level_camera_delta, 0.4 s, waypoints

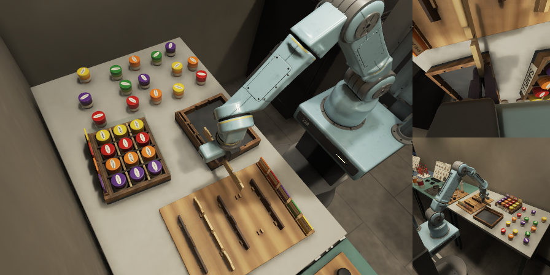R 118 755 425, 0 100 0, -88 0 -48, 5. Base. Camera 861, 8 84 54, 100 -9 0

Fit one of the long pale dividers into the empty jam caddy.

R484522643492492514495 B500499500
